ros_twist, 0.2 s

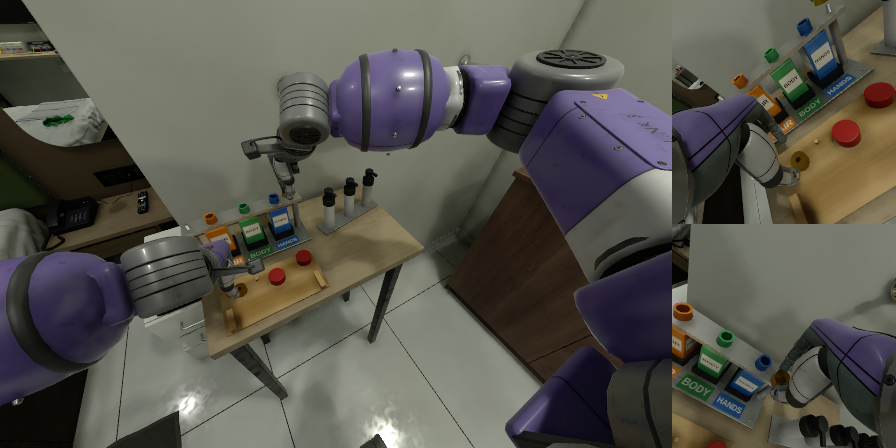R 596 -137 154, 3 1 -100, 100 2 3, 11, tips 15 28 124, 15 65 125, 7 44 64, -10 42 57. L 494 29 51, 3 0 -100, -100 8 -3, 24, tips 15 -20 124, 15 -74 125, 6 -44 74, -10 -40 66. Base. Head -29 45. Camera 185 -39 450, 62 -34 -70, -48 -88 0

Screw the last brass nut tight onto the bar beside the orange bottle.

right_twist: {linear: {x: 0.095, y: -0.058, z: -0.008}, angular: {x: -0.02, y: -0.03, z: -0.03}}
right_gripper: {position: 0.000}
right_thumb: {thumb_x: 0.000, thumb_y: 0.000, thumb_z: 0.000}
right_index: {index_x: 0.000, index_y: 0.000, index_z: 0.000}
right_middle: {middle_x: 0.000, middle_y: 0.000, middle_z: 0.000}
right_ring: {ring_x: 0.000, ring_y: 0.000, ring_z: 0.000}
left_twist: {linear: {x: 0.003, y: -0.008, z: 0.001}, angular: {x: 0.00, y: 0.00, z: 0.00}}
left_gripper: {position: 0.024}
left_thumb: {thumb_x: 0.000, thumb_y: 0.000, thumb_z: 0.000}
left_index: {index_x: 0.000, index_y: 0.000, index_z: 0.000}
left_middle: {middle_x: 0.000, middle_y: 0.000, middle_z: 0.000}
left_ring: {ring_x: 0.000, ring_y: 0.000, ring_z: 0.000}
cmd_vel: {linear: {x: 0.000, y: 0.000}, angular: {z: 0.00}}
head: {pan: 0.00, tilt: 0.00}
